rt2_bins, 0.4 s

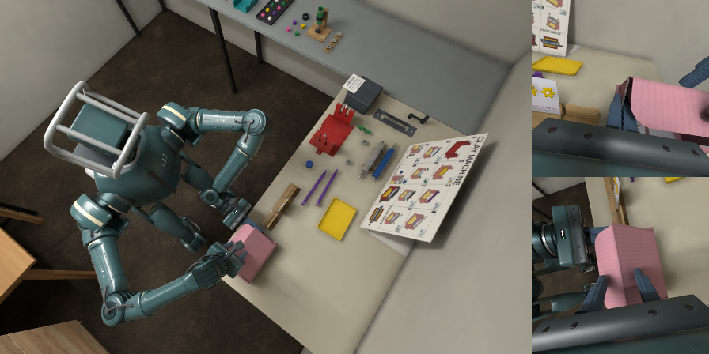R 489 -33 984, -3 43 -90, 100 -1 -4, 48. L 501 63 932, 96 -4 -29, -5 -100 -3, 1. Base. Camera 664 -12 1949, -24 24 -94, 81 58 -6

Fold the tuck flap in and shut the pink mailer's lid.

0 128 128 128 128 126 127 144 128 128 128 128 128 128 255 128 128 128
